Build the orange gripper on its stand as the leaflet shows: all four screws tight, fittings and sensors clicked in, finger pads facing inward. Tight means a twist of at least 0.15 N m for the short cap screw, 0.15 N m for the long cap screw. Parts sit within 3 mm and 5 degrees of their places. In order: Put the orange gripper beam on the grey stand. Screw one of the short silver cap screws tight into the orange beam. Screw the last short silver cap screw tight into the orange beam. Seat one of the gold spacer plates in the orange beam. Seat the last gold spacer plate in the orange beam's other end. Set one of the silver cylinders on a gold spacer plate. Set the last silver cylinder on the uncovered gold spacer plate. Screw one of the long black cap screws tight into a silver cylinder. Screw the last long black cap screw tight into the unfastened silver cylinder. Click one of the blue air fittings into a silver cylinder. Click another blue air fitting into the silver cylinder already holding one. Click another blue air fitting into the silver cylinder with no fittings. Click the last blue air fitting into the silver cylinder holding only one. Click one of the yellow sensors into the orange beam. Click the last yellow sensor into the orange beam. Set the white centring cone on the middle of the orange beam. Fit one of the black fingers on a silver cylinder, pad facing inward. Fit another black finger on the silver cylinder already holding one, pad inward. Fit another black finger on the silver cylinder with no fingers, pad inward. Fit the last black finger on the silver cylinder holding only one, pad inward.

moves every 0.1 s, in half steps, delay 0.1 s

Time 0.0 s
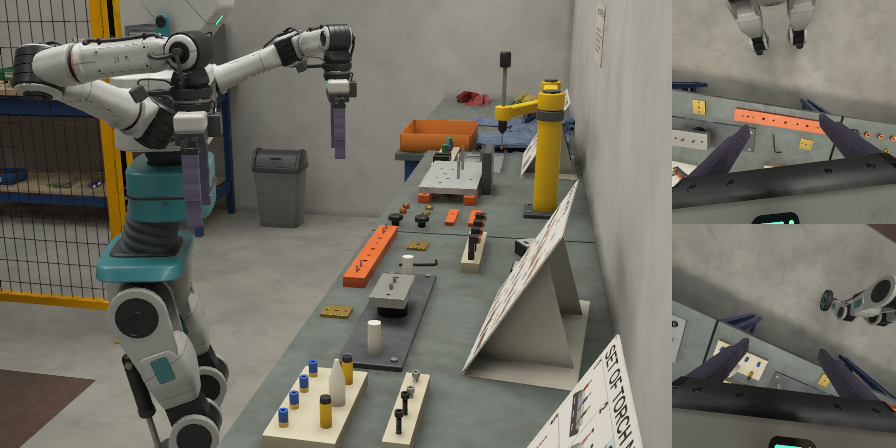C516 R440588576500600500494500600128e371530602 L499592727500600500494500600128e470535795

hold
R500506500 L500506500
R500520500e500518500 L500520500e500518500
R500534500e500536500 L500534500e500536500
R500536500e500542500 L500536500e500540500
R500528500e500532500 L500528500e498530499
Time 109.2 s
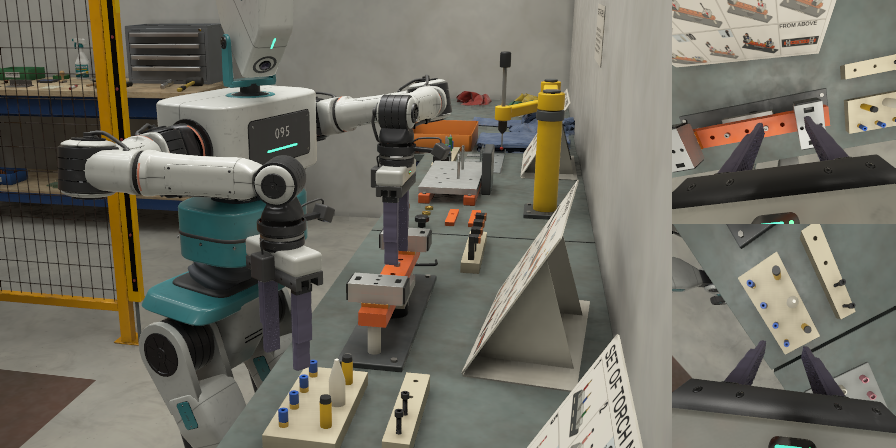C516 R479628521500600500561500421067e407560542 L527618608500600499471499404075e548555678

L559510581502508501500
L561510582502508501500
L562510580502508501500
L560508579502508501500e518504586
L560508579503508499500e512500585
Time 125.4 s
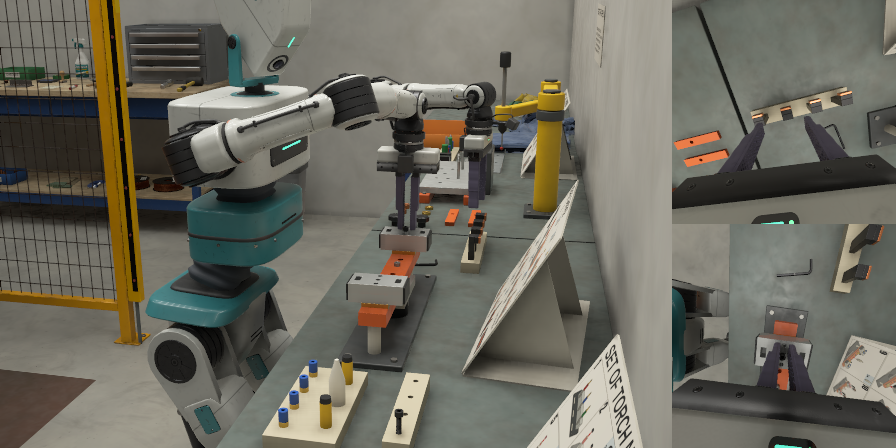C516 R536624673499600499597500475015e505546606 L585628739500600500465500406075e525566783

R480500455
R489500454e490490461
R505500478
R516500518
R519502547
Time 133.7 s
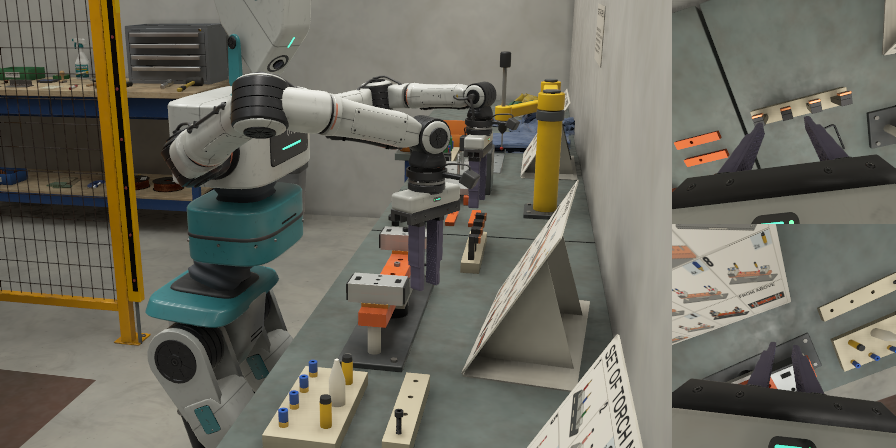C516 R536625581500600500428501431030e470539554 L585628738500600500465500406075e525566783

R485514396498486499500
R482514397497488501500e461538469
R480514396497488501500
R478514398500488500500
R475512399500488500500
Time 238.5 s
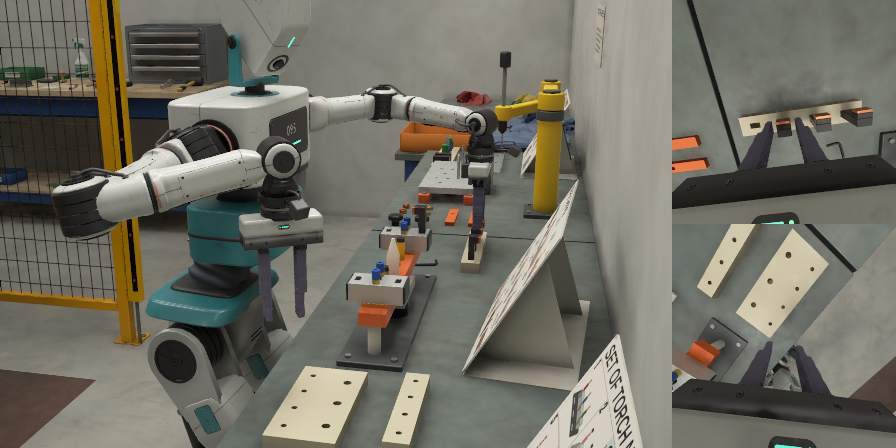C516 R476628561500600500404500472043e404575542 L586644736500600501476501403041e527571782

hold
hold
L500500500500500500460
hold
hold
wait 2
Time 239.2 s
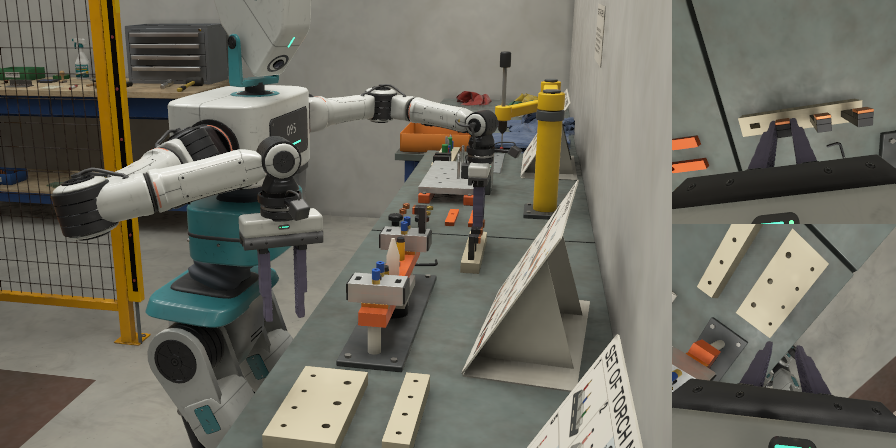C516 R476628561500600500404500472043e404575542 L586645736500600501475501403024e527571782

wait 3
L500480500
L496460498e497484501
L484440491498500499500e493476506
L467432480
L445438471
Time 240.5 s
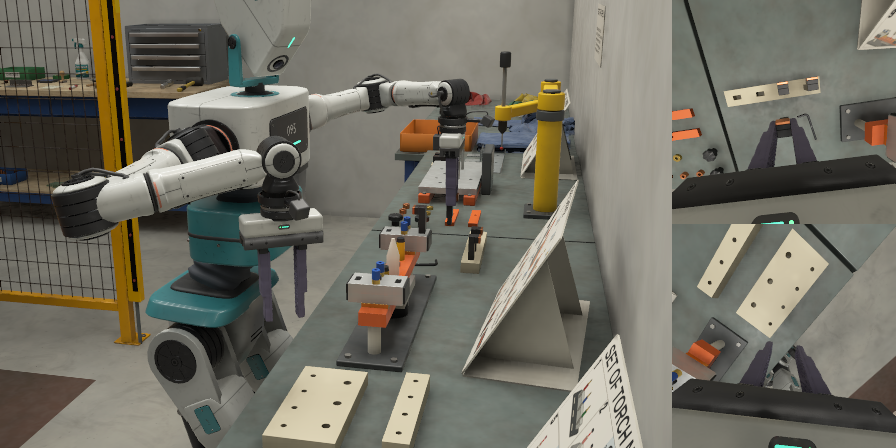C516 R476628561500600500404500472043e404575542 L566624724501600500475500403024e523565786

L427464435
L431464432e529476467
L437466428e536470456
L441466423e540466445
L445466419e542464435
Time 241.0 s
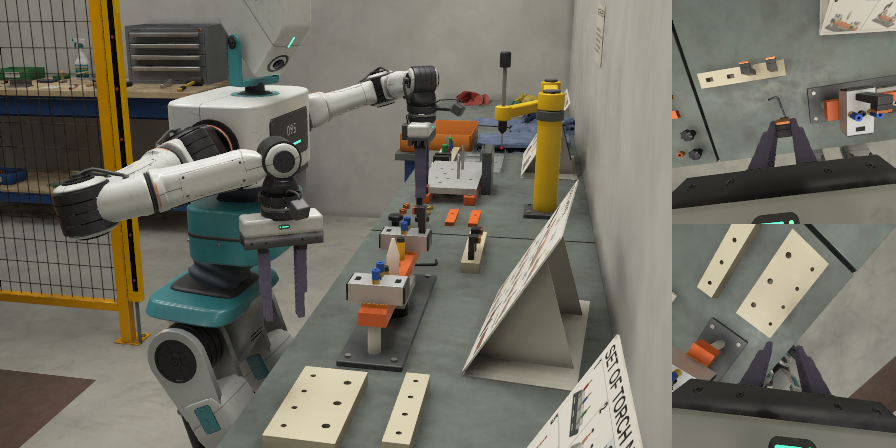C516 R476628561500600500404500472043e404575542 L546614707501600500475501403024e529560779

L450464418499500502500e541466428
L455466416e537462416
L458470413e532460414
L463478413
L466490421
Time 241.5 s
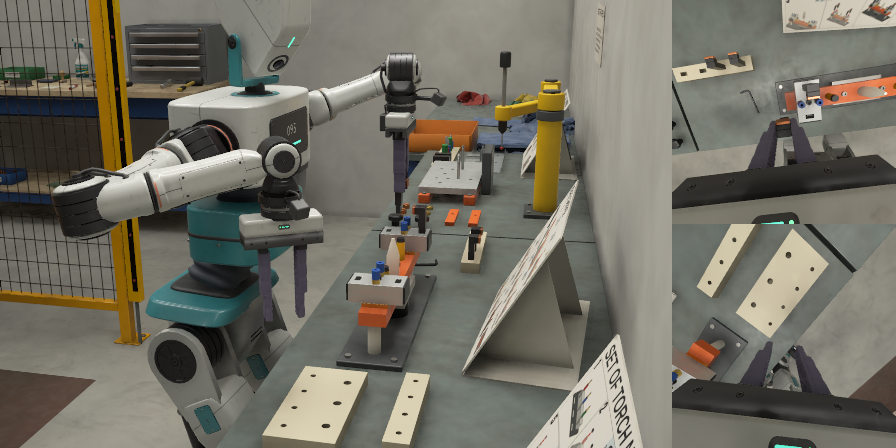C516 R476628561500600500404500472043e404575542 L532605684500600501475501403024e540549757

L476508449
L488522476
L497520492
L500512500
L500506500
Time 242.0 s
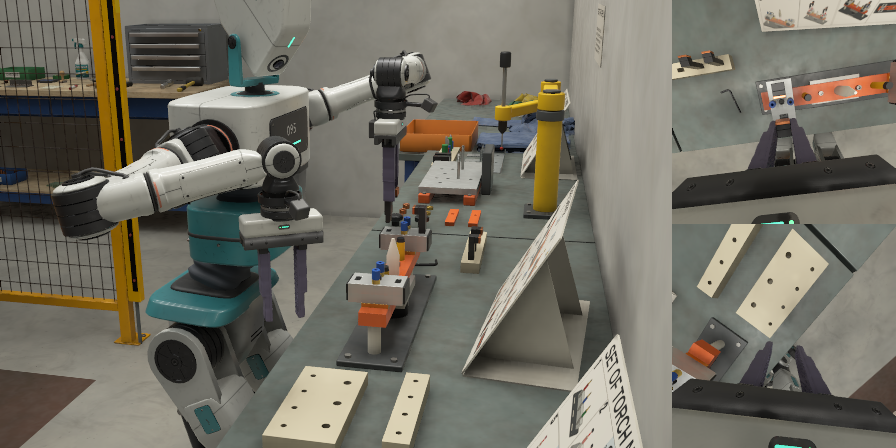C516 R476628561500600500404500472043e404575542 L527607671500600500476500403024e543547744

L502504501
hold
hold
hold
L500504500
L501508503
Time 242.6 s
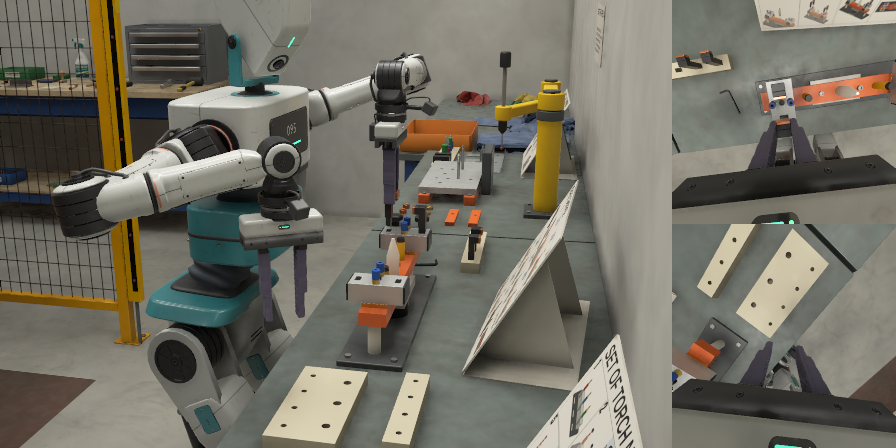C516 R476628561500600500404500472043e404575542 L527608671500600500475500403024e543548745

L501510503
L500512500
L500512500
L500512500
hold
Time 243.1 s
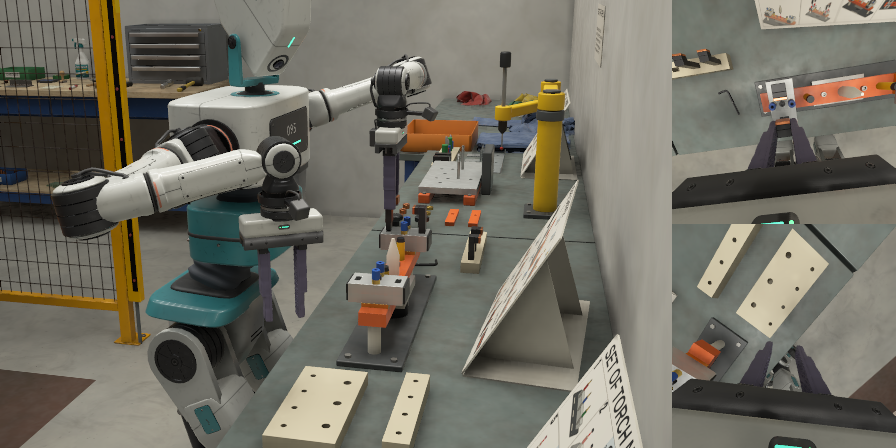C516 R476628561500600500404500472043e404575542 L527612672500600500476500403024e544550745

L500502500
L500500500503500499500
hold
hold
L501506503
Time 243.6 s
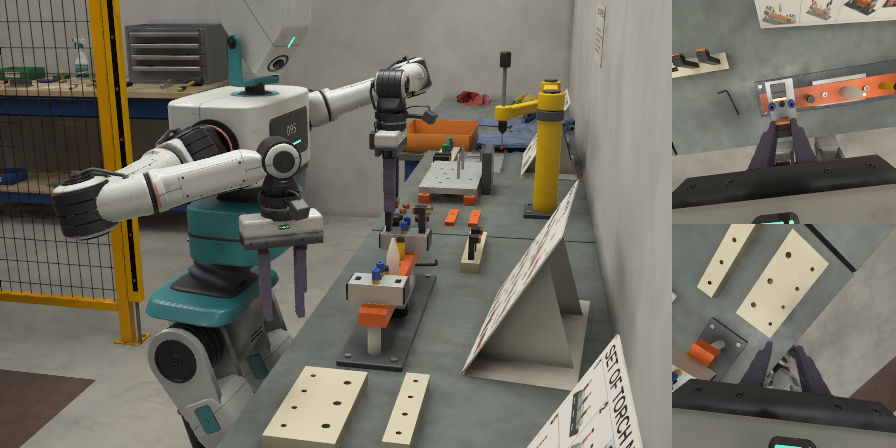C516 R476628561500600500404500472043e404575542 L527613672500600501475501403024e544550744

L501512503
L500516500
L500516500
hold
hold
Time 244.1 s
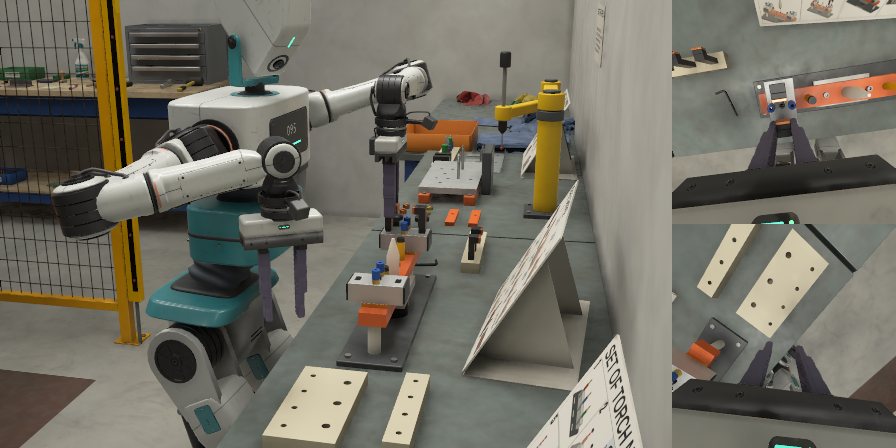C516 R476628561500600500404500472043e404575542 L527616672500600501475501403024e544552744

L501502503500500500517
hold
hold
L500502500
hold
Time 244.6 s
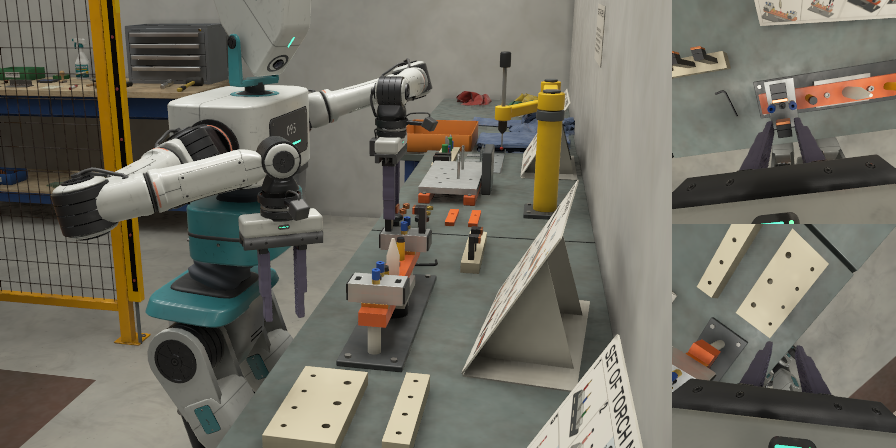C516 R476628561500600500404500472043e404575542 L527617672500600501476501403041e544552745

hold
hold
L500482500
L502462501
L505444509498502499500
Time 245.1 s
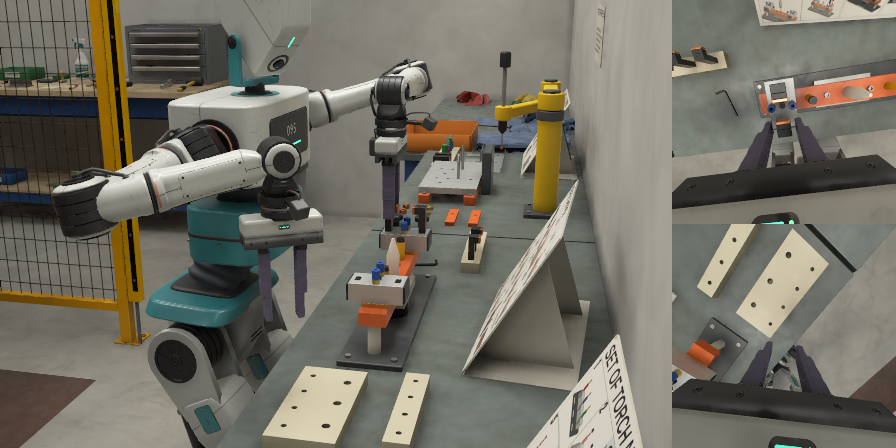C516 R476628561500600500404500472043e404575542 L527615672500600501476501403041e544551744

L510440522
L524468547500506500500
L538502570502508501500
L544522581501510503500
L543526583500510500500e466530586
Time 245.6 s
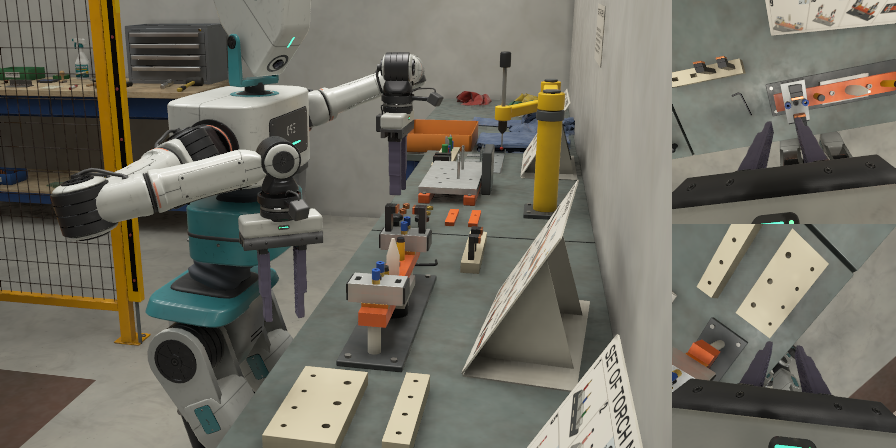C516 R476628561500600500404500472043e404575542 L533606682500600500472500404041e541550755

L543526583501510498500
L542524581500510500500
L542524576502508501500
L539522568503506499500
L528518553501506498500
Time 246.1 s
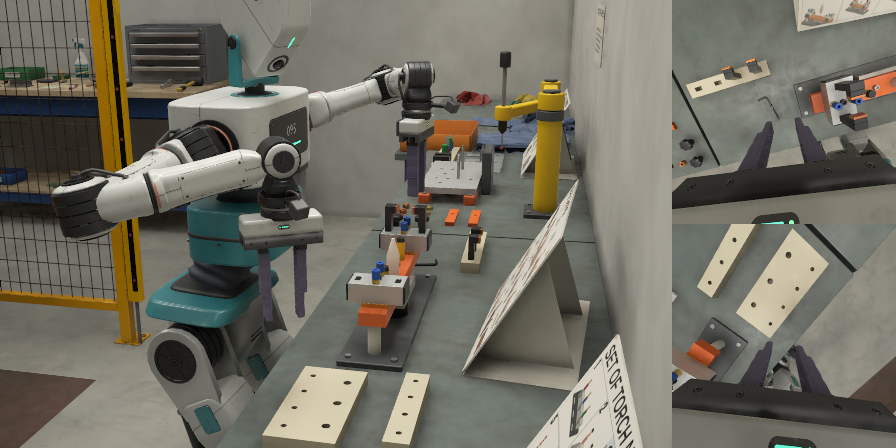C516 R476628561500600500404500472043e404575542 L545613704500600499463499407041e530559777

L519512538
L511506520
hold
hold
hold
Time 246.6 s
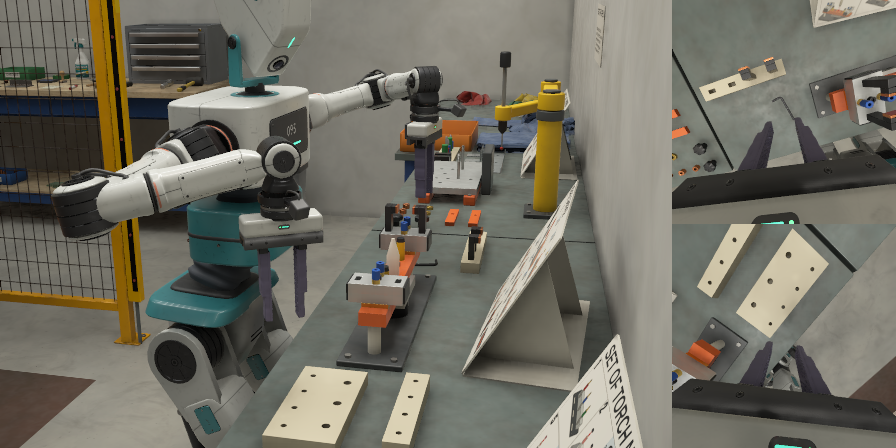C516 R476628561500600500404500472043e404575542 L549616713500600499460500408041e525563783

B500500499
B500500490
B500500473
R498500499 L501500498 B499500456
L502498496502502501500 B499500445
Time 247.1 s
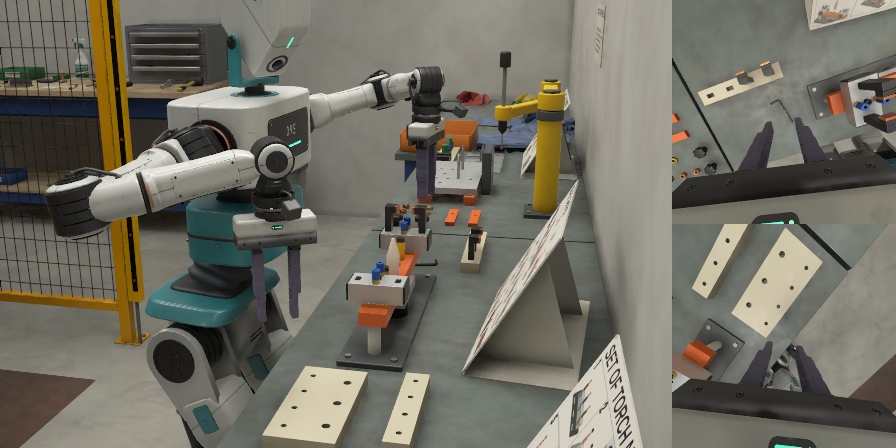C516 R471628560500600500403500476043e399575543 L551616709500600500457500410041e529562780

R498500499 B499500441
B499500444
B499500454
L499500502 B500500469
B500500487
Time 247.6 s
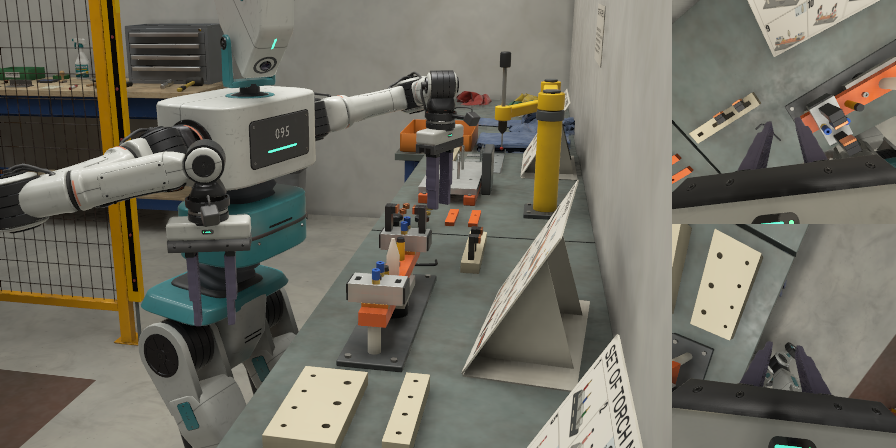C516 R446628555500600500400500496043e372575555 L555615685500600501438500421041e549562758

R504500502 L501502503
hold
hold
hold
L509506515500496500500
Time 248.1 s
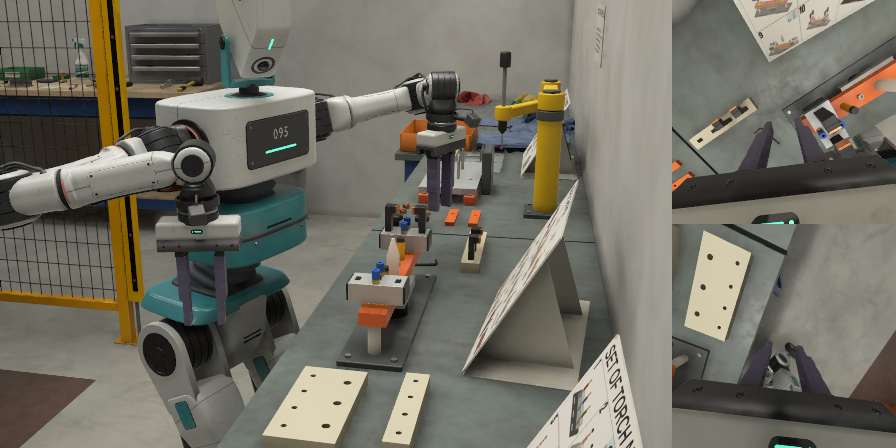C516 R444628556500600500400500499043e370575556 L555616683500600500437500423041e551562756

L522512531500492500500
L535518547500486500500
L544522560500482500500
L549526570500478500500
L553528576500476500500
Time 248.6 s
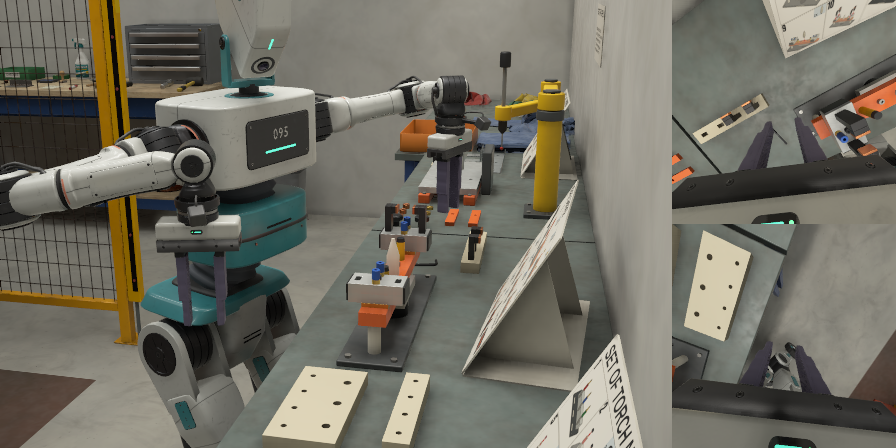C516 R443628556500600500400500499043e370575556 L562619692500600500445500417041e546566764

L555528577501474498500
L555530575501474498500
L553534574500476500500
L549542568500478500500
L533558546501482498500
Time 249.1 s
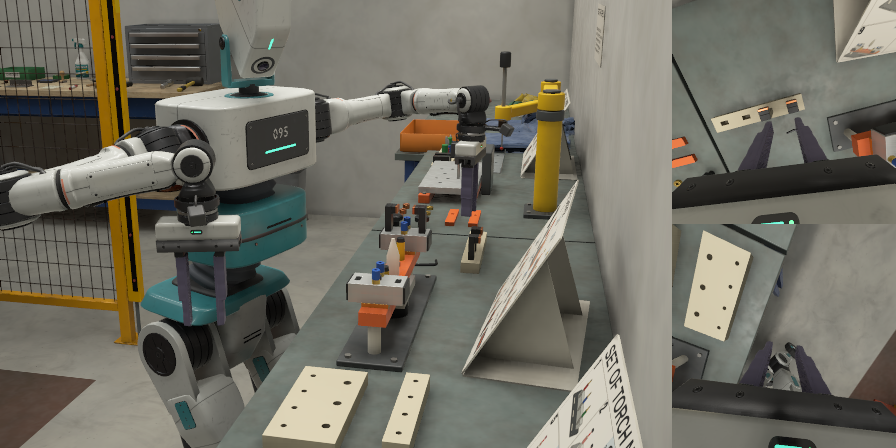C516 R443628556500600500400500499043e369575556 L577628714499600500466499406041e536570775

L517570522501488498500
L506558507
L502536501
L498520499501500498500
L498512499
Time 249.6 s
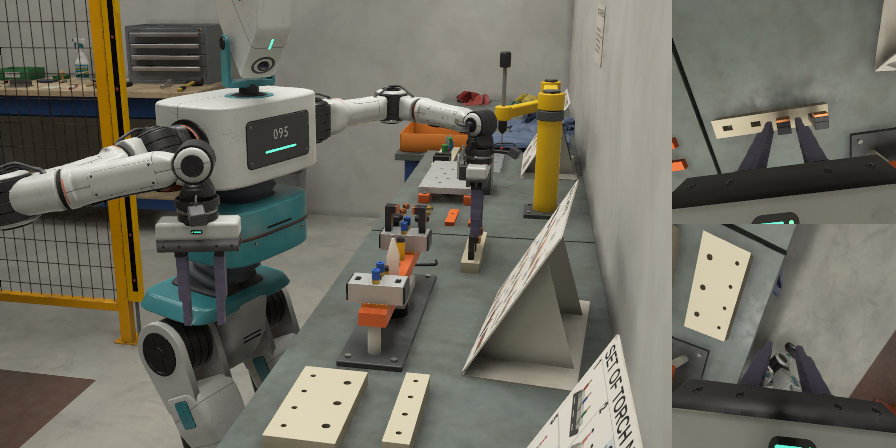C516 R444628556500600500400500499043e369575556 L582643720499600500475500403041e534571777

L500506500
L500504500
hold
hold
hold
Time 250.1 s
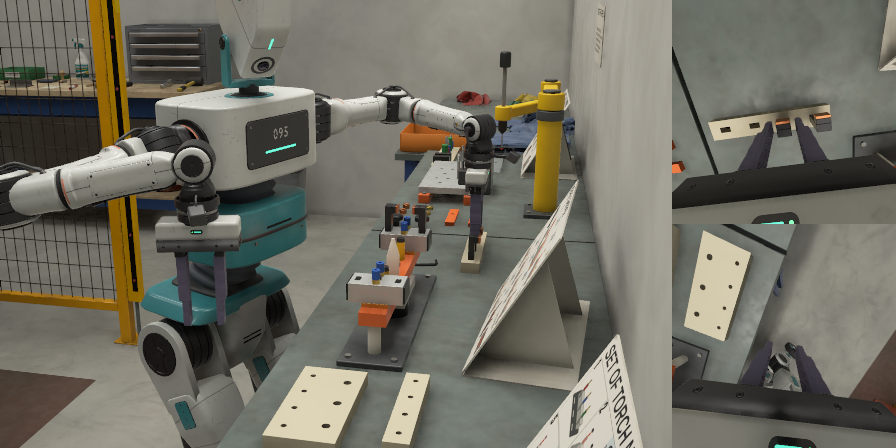C516 R443628556500600500400500499043e370575556 L582645720500600500475500403041e534571777

L501498498500500500460
hold
L500500500
hold
hold
hold
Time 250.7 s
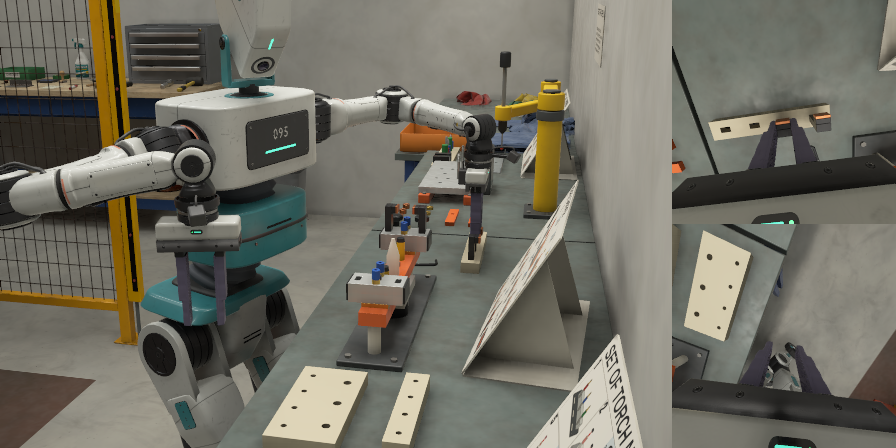C516 R443628556500600500400500499043e370575556 L582645720500600500475500403023e534571777

hold
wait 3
L500480500
L501458498500502500500
L497434492500516500500
L492416482500532500500
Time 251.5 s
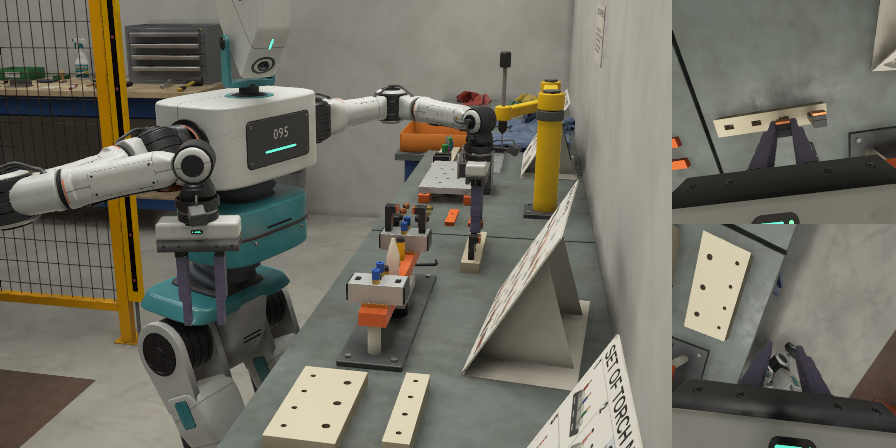C516 R444628556500600500400500499043e370575556 L582638720500600500473500404024e534571777

L482418460500544500500
L472430436500552500500
Re501500498 L464446420500556500500e540480461
L459462411500558500500e541476454
L459474407500560500500
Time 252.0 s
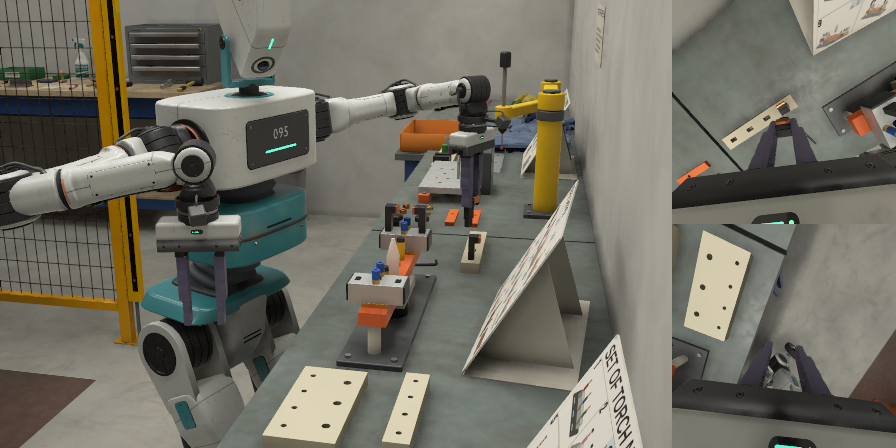C516 R444628556500600500400500499043e370575556 L575620704501600500432500426024e540568771

L459482407499562502500
L457484406499564502500
L458484404500566500500
L458484404500568500500e538480420
L458482404499568502500e532478418
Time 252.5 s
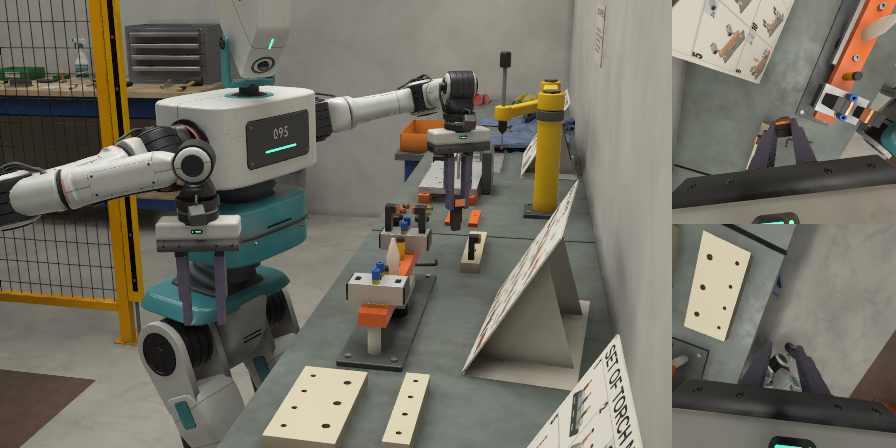C516 R443628556500600500400500499043e370575556 L563615678500600501402501480024e552563753

L459482407497568501500e525478413
L459482407498568499500
L457482406498568499500
L457484406499568502500
L457484406499568502500
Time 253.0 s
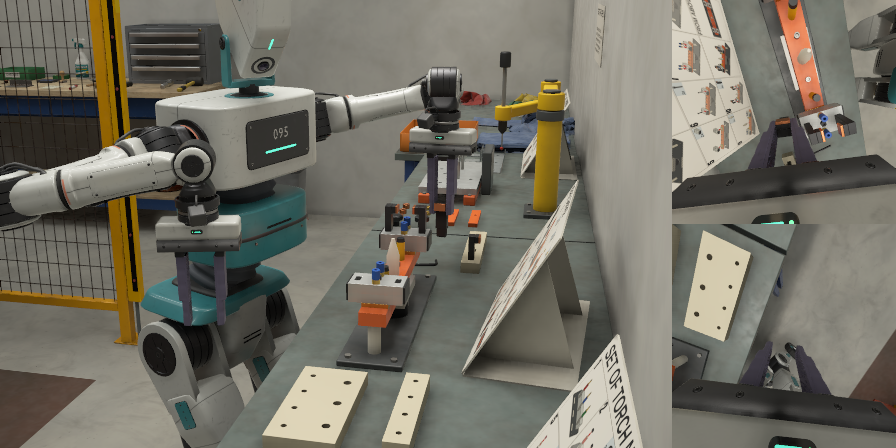C516 R443628556500600500400500499043e370575556 L551610651500600500411500546024e559558727

L457482406498566499500
L459482407498566499500
L459482405498566499500
L458484404498564499500
L457484406498562499500
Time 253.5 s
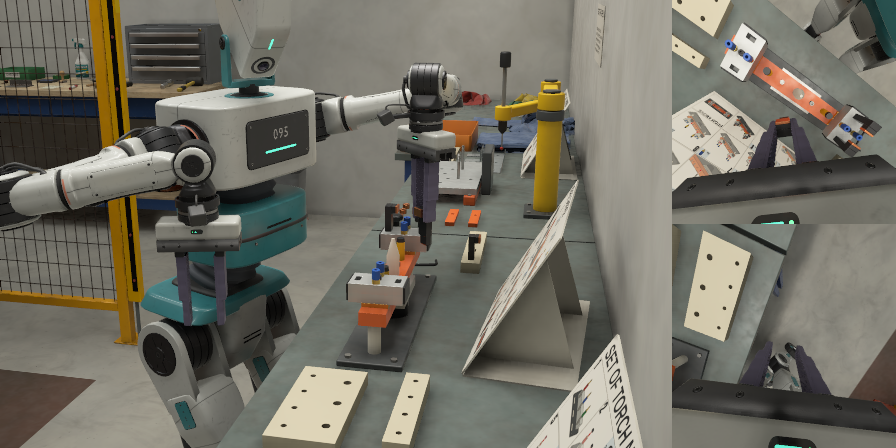C516 R444628556500600500400500499043e370575556 L539606625500600500457499590024e557555699

L459484407498558499500
L459486407498556499500
L461492408498554499500
L465502414498548499500
L475516440498534499500
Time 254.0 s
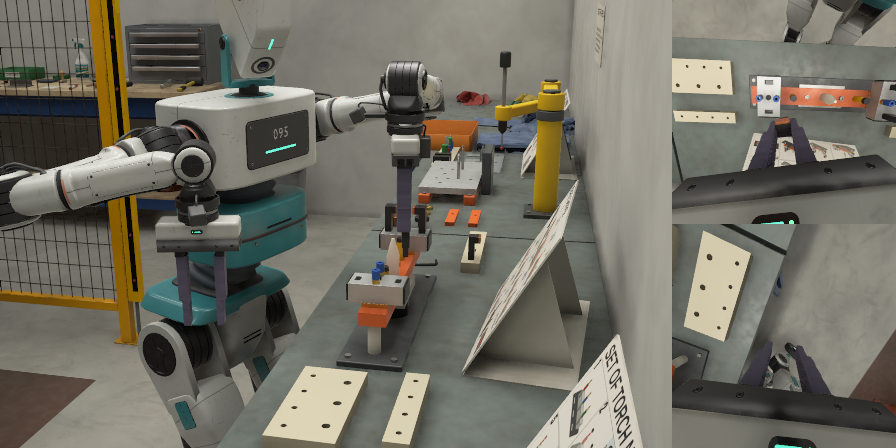C516 R443628556500600500400500499043e370575556 L527603599499600501510499599024e544553672

L488524467498522499500
L498522488498510499500
L501514498
L500506500
L500502500
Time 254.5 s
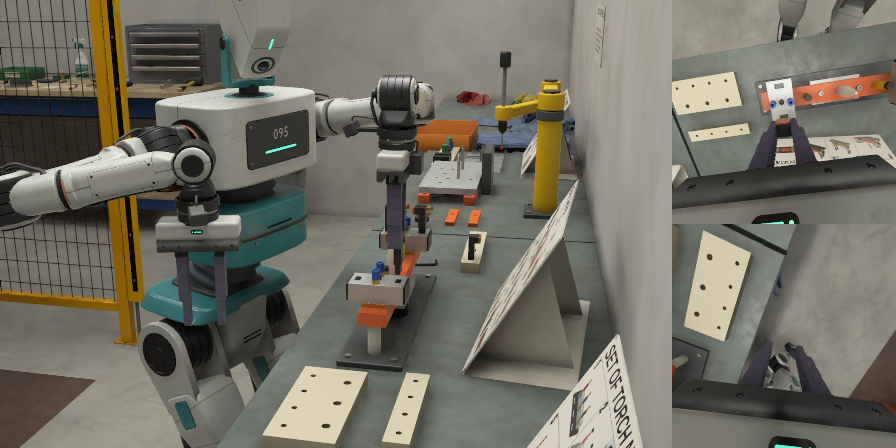C516 R444628556500600500400500499043e370575556 L524608592500600500525500597024e538555665

hold
hold
hold
L500504500
L500510500
L500512500
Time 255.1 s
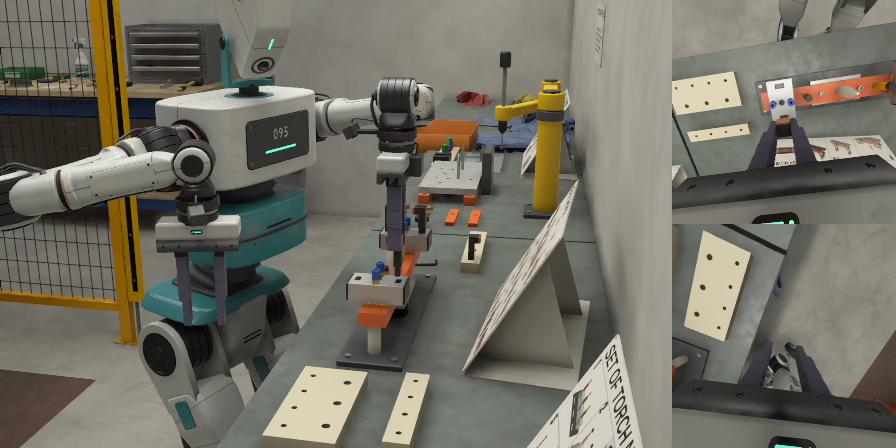C516 R443628556500600500400500499043e370575556 L524609592500600500524500597024e538556665

L500510500
L500512500
L500512500
L500506500
hold
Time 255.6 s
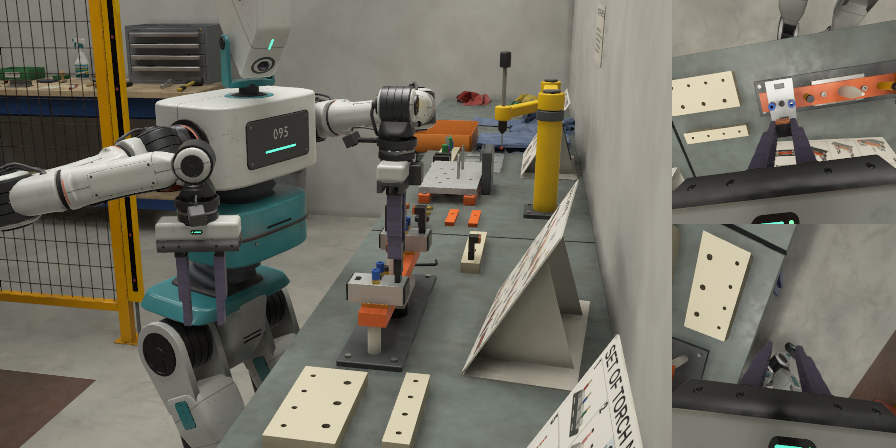C516 R444628556500600500400500499043e370575556 L524613592500600500524500597024e538558665

hold
L500506500
L500514500
L500516500
L500514500
L500508500
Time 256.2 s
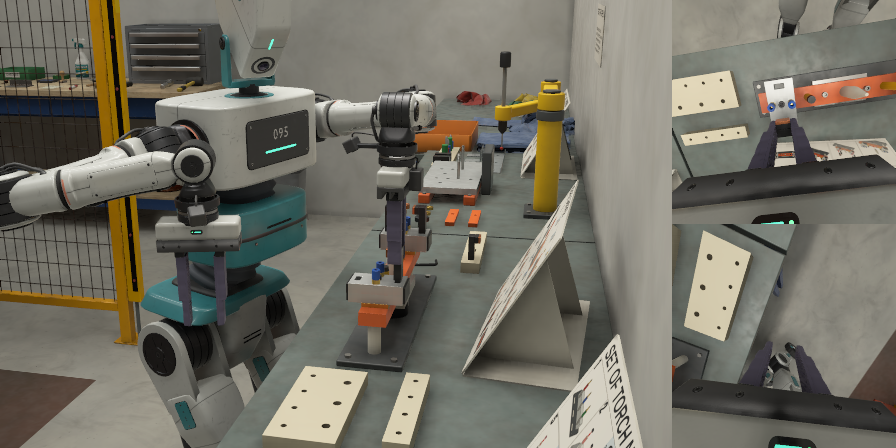C516 R444628556500600500400500499043e370575556 L524615592500600500524500597024e539559665

hold
hold
L500502500500500500517
hold
hold
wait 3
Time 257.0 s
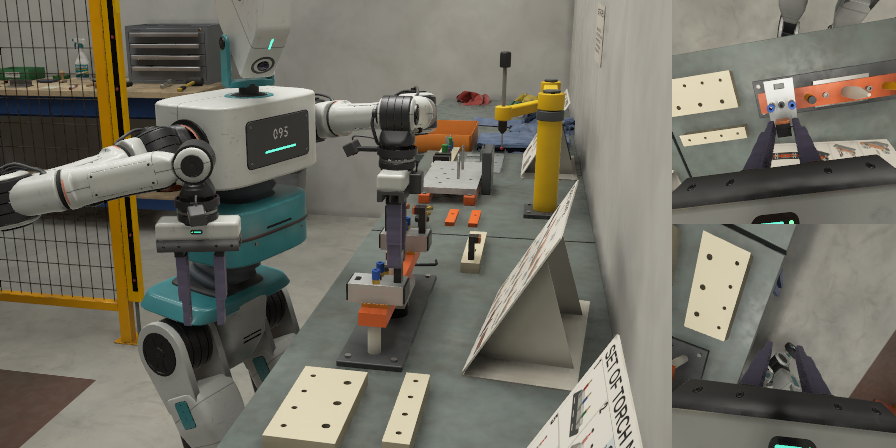C516 R443628556500600500400500499043e370575556 L524617592500600500524500597041e539560665

hold
hold
L500480500
L501460503
L508446518
L518446540
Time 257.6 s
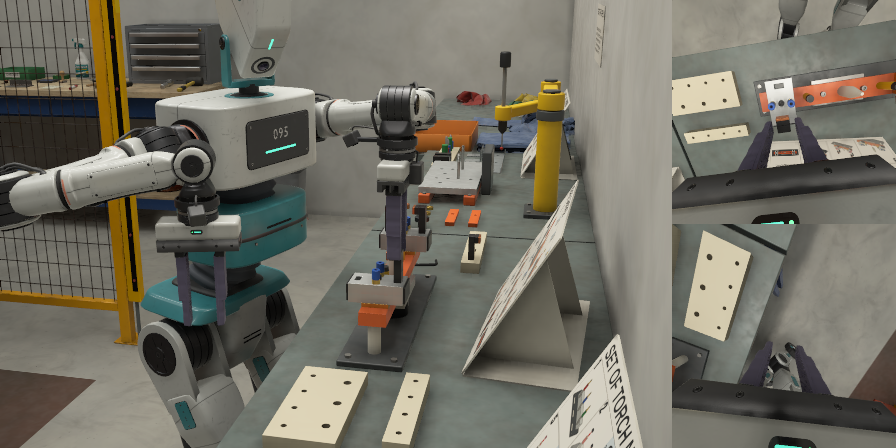C516 R443628556500600500400500499043e370575556 L525611593500600500524500597041e539558665

L531468565
L541498584
L546516593
L545522595
L543522594
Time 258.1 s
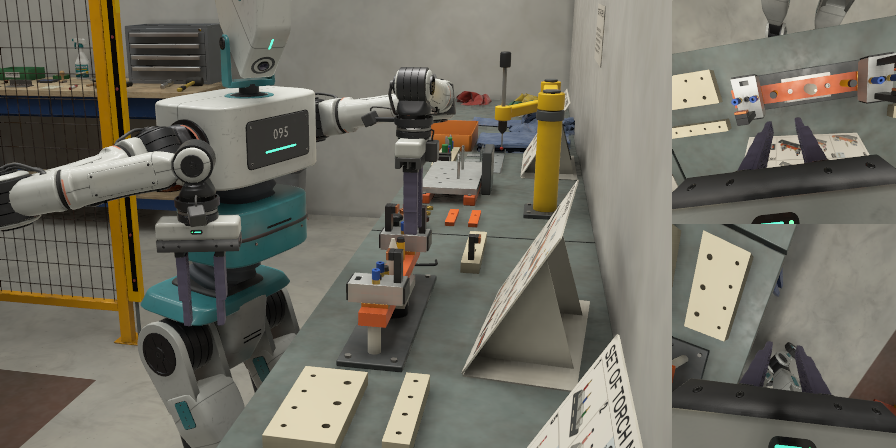C516 R444628556500600500400500499043e370575556 L535607614500600499524501597041e551556683

L544524592e534514594
L546524593
L546524593
L544524592
L544524592
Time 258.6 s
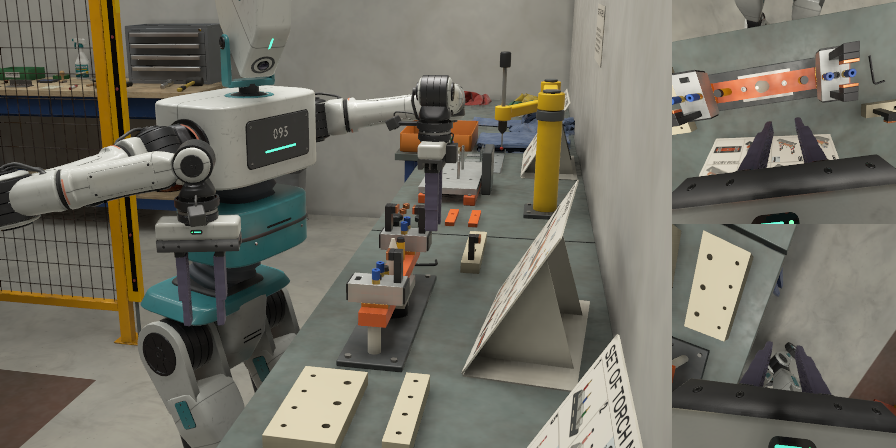C516 R443628556500600500400500499043e369575556 L547613639500600499524501597041e560561710

L544522592
L543522594
L544522592
L544522592
L544522592
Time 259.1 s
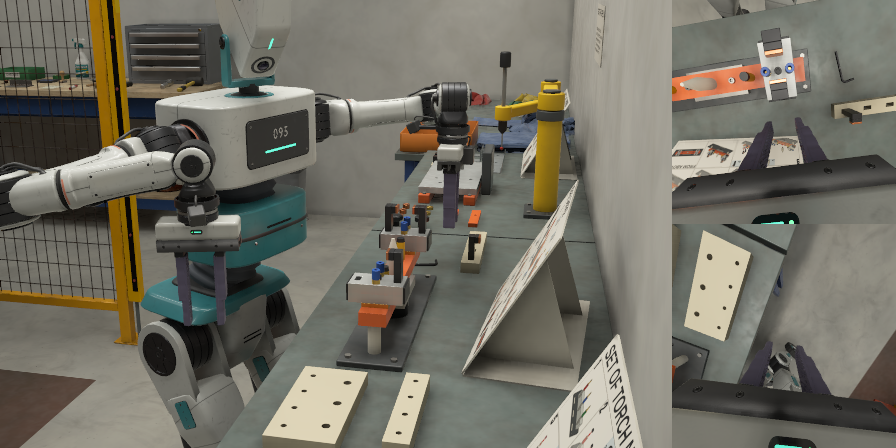C516 R443628556500600500400500499043e369575556 L559620665500600499524501597041e559567737

L544522592
L544524592
L545524590
L543528589
L540536586
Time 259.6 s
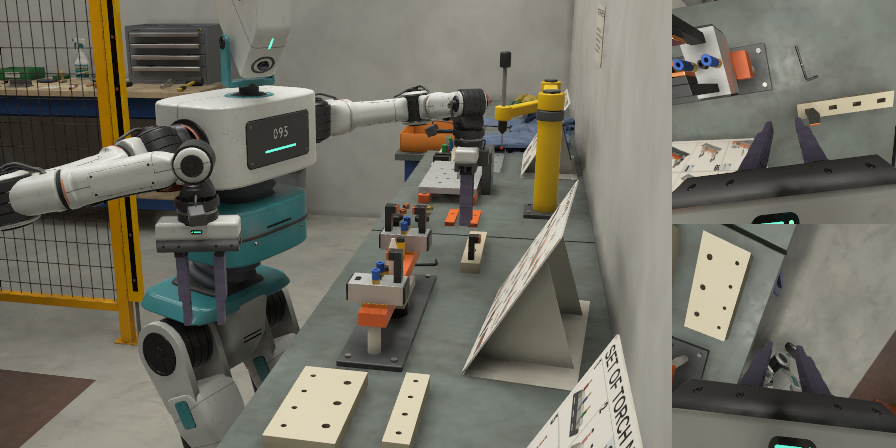C516 R443628556500600500400500499043e369575556 L572626691500600499524501597041e549570760

L532554568
L522568546
L512560522
L504542506
L500526500
